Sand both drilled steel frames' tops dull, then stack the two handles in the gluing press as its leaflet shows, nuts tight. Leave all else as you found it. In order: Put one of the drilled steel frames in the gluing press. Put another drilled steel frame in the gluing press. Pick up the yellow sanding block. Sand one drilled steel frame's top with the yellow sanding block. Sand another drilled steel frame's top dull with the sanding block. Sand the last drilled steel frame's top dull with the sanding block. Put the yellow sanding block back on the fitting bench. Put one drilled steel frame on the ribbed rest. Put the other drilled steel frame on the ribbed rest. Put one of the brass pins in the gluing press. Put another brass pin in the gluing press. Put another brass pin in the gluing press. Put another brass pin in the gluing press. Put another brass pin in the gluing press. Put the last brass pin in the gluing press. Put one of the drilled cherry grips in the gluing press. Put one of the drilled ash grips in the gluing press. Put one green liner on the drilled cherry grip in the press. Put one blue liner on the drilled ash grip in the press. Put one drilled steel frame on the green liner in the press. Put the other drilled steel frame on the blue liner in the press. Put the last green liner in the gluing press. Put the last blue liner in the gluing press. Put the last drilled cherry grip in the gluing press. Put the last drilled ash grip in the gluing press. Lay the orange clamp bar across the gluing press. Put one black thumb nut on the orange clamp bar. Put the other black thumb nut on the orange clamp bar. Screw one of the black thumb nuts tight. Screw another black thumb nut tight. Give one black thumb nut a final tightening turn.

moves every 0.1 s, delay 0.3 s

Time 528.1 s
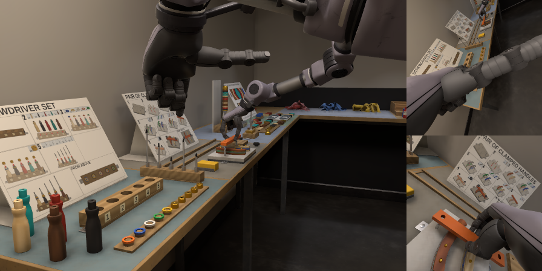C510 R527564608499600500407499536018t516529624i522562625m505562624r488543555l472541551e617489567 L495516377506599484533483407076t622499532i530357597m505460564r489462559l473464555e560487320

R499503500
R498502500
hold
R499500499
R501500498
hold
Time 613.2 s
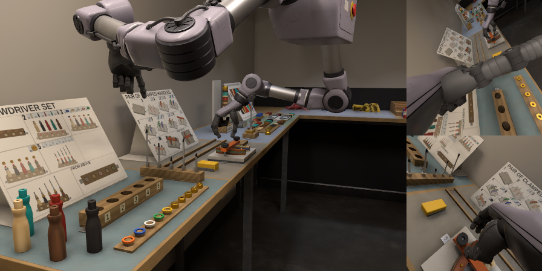C510 R520557592500600500400500500037t514521624i523573625m505573625r489540566l473538559e622520580 L452516485500599483500483401076t622499532i530357597m505460564r489462559l473464555e494487410

R507500518500481500500
R507500518500481500500
R507501518500481500500
R508501518500481499500
R507500518500481500500
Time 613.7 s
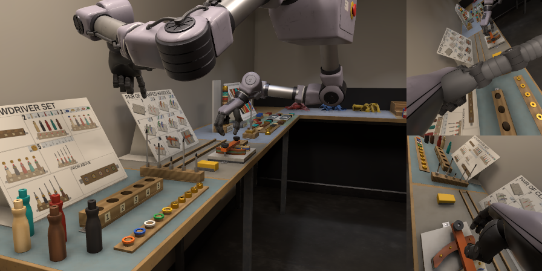C510 R524557601500600500406500466037t514521624i523573625m505573625r489540566l473538559e623516594 L452516485500599483500483401076t622499532i530357597m505460564r489462559l473464555e494487410

R507499518500481500500
R507500517500481500500
R507500517500481499500
R508500518500480499500
R507500518500480500500
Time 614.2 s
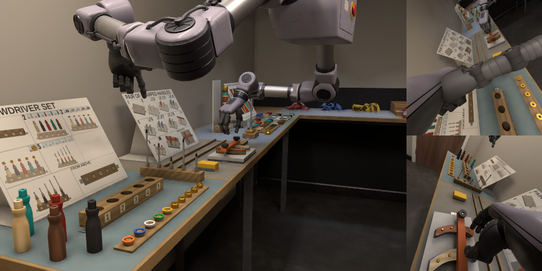C510 R528557610499600500423500436037t514521624i523573625m505573625r489540566l473538559e618512603 L452516485500599483500483401076t622499532i530357597m505460564r489462559l473464555e494487410

R507500518500481500500
R507501516500482499500
R506502515501481499500
R505504512501482500500
R504511510500488500500
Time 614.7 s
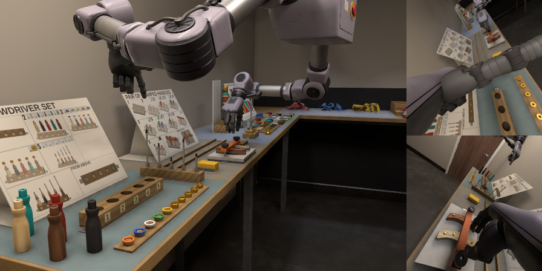C510 R531557619499600500450499414037t514521624i523573625m505573625r489540566l473538559e611511609 L452516485500598483500483402076t622499532i530357597m505460564r489462559l473464555e494487410

R504517508500495499500
R502514505
hold
R500500500
hold
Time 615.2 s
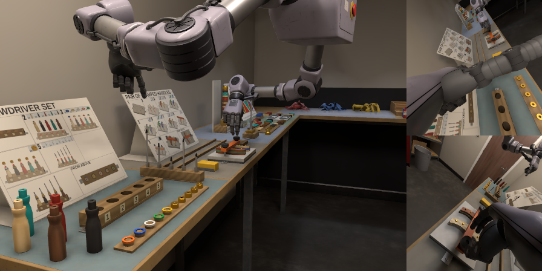C510 R534561626500600500472499404037t514521624i523573625m505573625r489540566l473538559e604510611 L452516485500598483500483402076t622499532i530357597m505460564r489462559l473464555e493487410

hold
R500504500
R500508500
R500510500
R500509500
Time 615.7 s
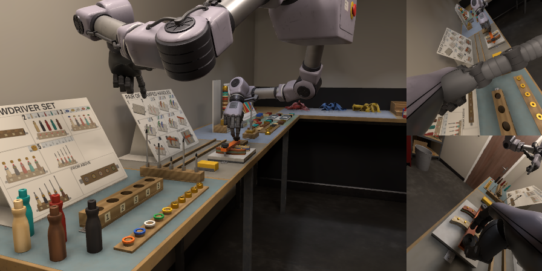C510 R534562626500600500472500404037t514521624i523573625m505573625r489540566l473538559e603510611 L452516485500599483500483401076t622499532i530357597m505460564r489462559l473464555e493487410

R500505500
R500502500
hold
hold
Rt501501500m500498500
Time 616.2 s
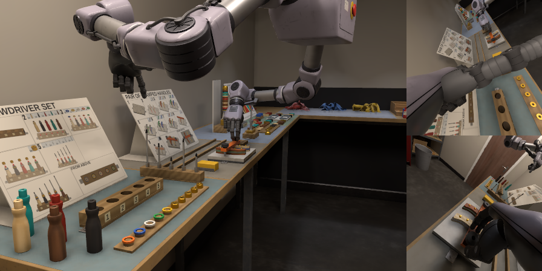C510 R534566626500600500472500404037t514521624i523573625m505573625r489540566l473538559e603511610 L452516485500598483500483402076t622499532i530357597m505460564r489462559l473464555e493487410

Rt501504500i500496500m500495500
Rm500495500
Rt500504500i500496500m500495500
Rt500503500i500496500m500495500
Rt500498500i500496500m500495500
Ri500496500m500495500
Ri500496500m500500499
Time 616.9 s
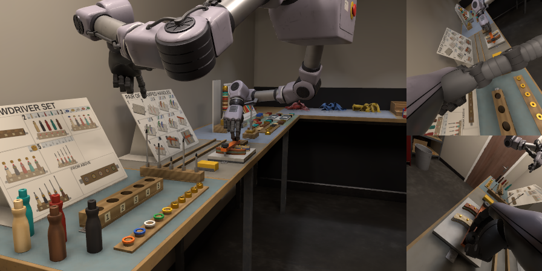C510 R534566626500600500472500404028t515524624i522568625m505567625r489540566l473538559e602511610 L452516485500599483500483401076t622499532i530357597m505460564r489462559l473464555e493487410

Ri500496500
Rt500506499i500498499m500495498
Rt501521495i499491497m500488496r500500497l500500498
Rt503533488i499485494m500482493
R500500501500503500500t502526492i499488496m500486494r500500497l500500497
R500500501500519500500t503526492i499487496m500485494r500500497
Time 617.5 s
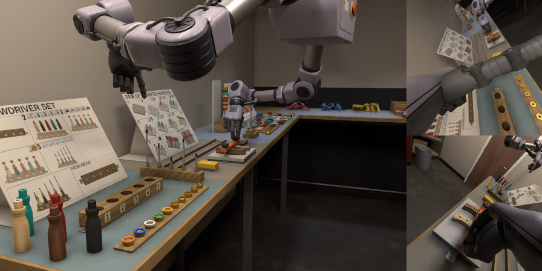C510 R534566626500600500472500404026t515523624i522564625m505565625r489540566l473538559e602511610 L452516485500598483500483402076t622499532i530357597m505460564r489462559l473464555e494487410

R500500500500537500500t503527491r500500497l500500498
R499500501501547500500t504529490i499486495m500483493r500500497l500500498
R498500501500545501500t507532487i499485494m500481491r500500497l500500498
R499499502500531501500t509536485i499483494m500479490l500501498
R499499502r500501497l500501498
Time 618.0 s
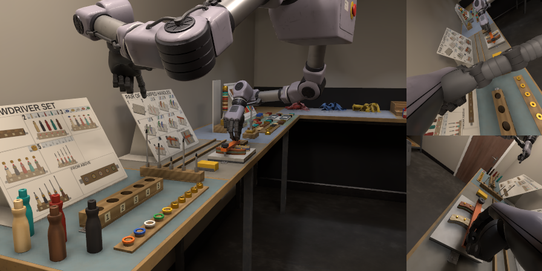C510 R534566626501600500448500414022t512526624i522562625m505564625r489540561l473538556e610511609 L452516485500599483500483401076t622499532i530357597m505460564r489462559l473464555e493487410

Rm500478489l500501498
Rt511536485l500501498
R499500503501504501500r500501499
R499500503501521500500
R499500503501539500500
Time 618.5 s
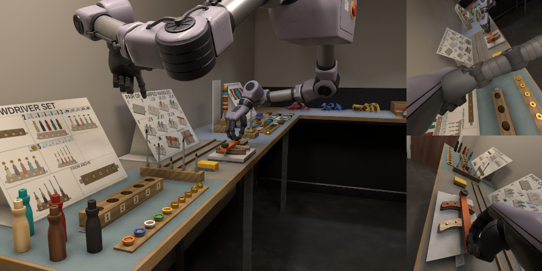C510 R534566625500600499418500443021t510527624i522561625m505564625r488541557l473539553e621509608 L452516485500598483500483402076t622499532i530357597m505460564r489462559l473464555e493487410

R499500503500547500500t511536484r500501499l500501499
R499500503500546501500
R499499504501531501500
R500499507502514500500t503532486i499488495m500477488
Rt495521490m500480491
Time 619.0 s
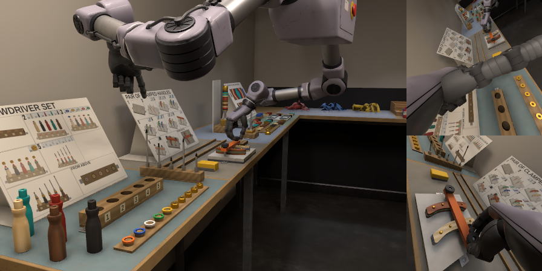C510 R534566625501600499402501483021t513527624i522561625m505564625r488542556l472540551e630506606 L452516485500598483500483402076t622499532i530357597m505460564r489462559l473464555e494487410

Rt494514494i499488495m500479491
Ri499487495m500481492
Rt493504499i499493498m500486494r500500502l500499502
Rt491485505i501508501m500502498r500498506l500499504
R506500508501500499500t492471507i502518501m500514499r500499507l501498507
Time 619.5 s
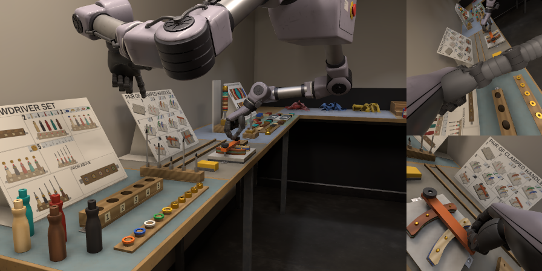C510 R532566624499600499401499510000t525550616i521555623m505560625r488543555l472540550e633506604 L452515485500598482500482402076t622499532i530357597m505460564r489462559l473464555e493487410

Rt491468507i502518501m500516499r500500507l500499506
Rt486462507m500514501r500499505l500499505
R507502506t483460506m500505501r500499504
Rt480460504
Rt488479500m500499500
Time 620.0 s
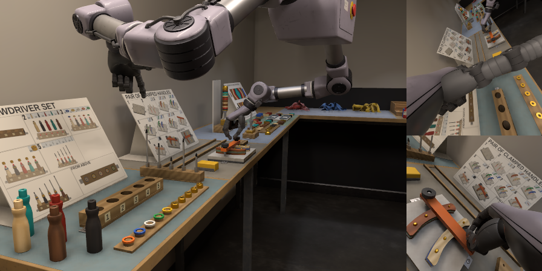C510 R532566625499600499401499511011t527545618i523571625m505571625r488541562l473538557e633505605 L451515485500598483500483402076t622499532i530357597m505460564r489462559l473464555e493487410

Rt501505500
Rt506514501
Rt506514501
hold
hold
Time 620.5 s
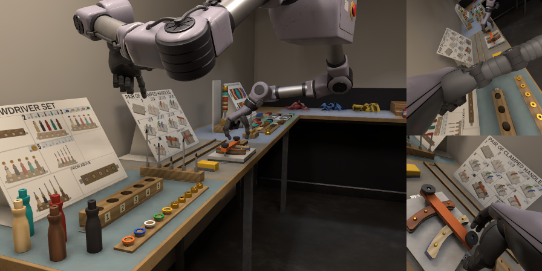C510 R533566626500600500401500510056t509504624i523575625m505576625r489540566l473538559e633505605 L452516485500598483500483402076t622499532i530357597m505460564r489462559l473464555e493487410

R500498500
R500487500500498500500
R500472500500496500500
R500457500500491500500
R500451500500487500500
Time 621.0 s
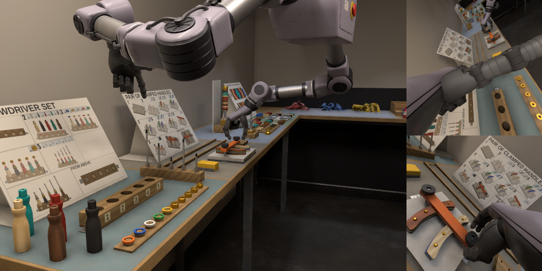C510 R533566626500600500401500510043t515518625i523575625m505576625r489540566l473538559e633505605 L452516485500598483500483402076t622499532i530357597m505460564r489462559l473464555e493487410

R499448500500484500500
R497451500500484500500
R494464499500483500500
R492479499499482499500
R490491498499482499500
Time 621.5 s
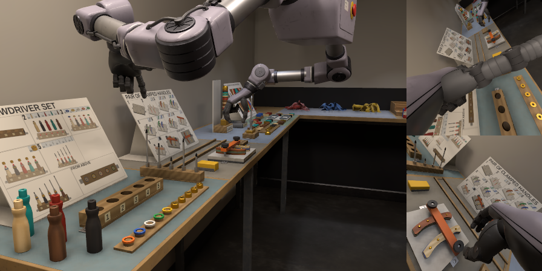C510 R533545626500600501400500493042t515518625i523575625m505576625r489540566l473538559e636492618 L452516485500599483500483401076t622499532i530357597m505460564r489462559l473464555e494487410

R488496498500482500500
R488499498500482500500
R489501499500482500500
R491505499500486500500
R493509498500492500500
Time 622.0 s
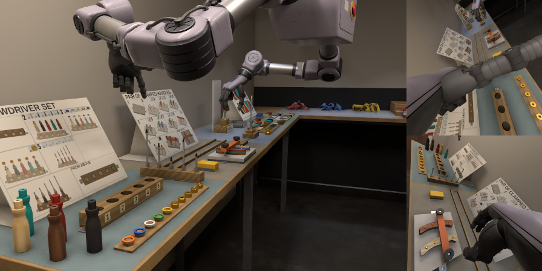C510 R529534626500600500407500462042t515518625i523575625m505576625r489540566l473538559e627495621 L452516485500598483500483402076t622499532i530357597m505460564r489462559l473464555e493487410

R496509498
R498504500500499500500
hold
hold
hold
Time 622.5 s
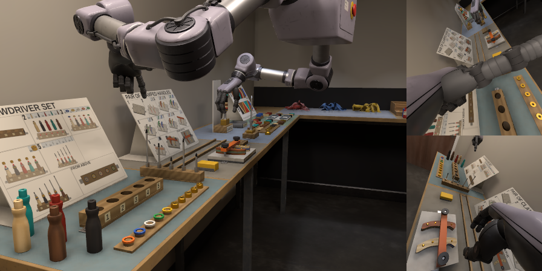C510 R525537625500600500417500444042t515518625i523575625m505576625r489540566l473538559e617503617 L452516485500598483500483402076t622499532i530357597m505460564r489462559l473464555e493487410

R500500500
hold
hold
hold
hold
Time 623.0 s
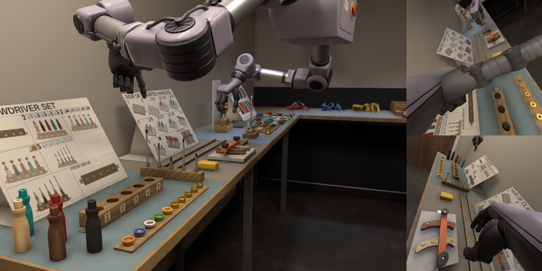C510 R525537625500600500417500444042t515518625i523575625m505576625r489540566l473538559e616503617 L452516485500599483500483401076t622499532i530357597m505460564r489462559l473464555e493487410

hold
hold
hold
hold
hold
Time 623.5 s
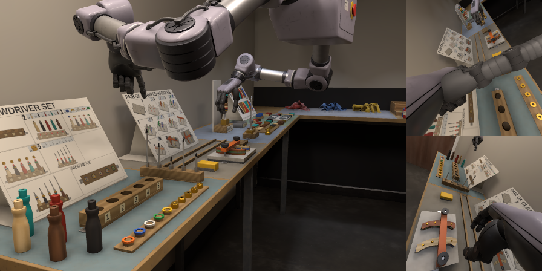C510 R525537625500600500417500444042t515518625i523575625m505576625r489540566l473538559e616503617 L452516485500598483500483402076t622499532i530357597m505460564r489462559l473464555e494487410

done
